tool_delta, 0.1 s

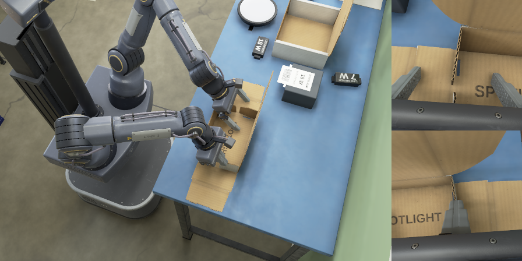R 53 1129 463, 40 90 -15, -35 0 -94, 0. L 124 1178 664, 59 78 -21, -34 0 -94, 110. Base. Camera 1197, -3 89 45, 100 3 0

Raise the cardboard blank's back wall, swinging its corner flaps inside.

R497500504500500500500 L497500509500503501460 B500500500
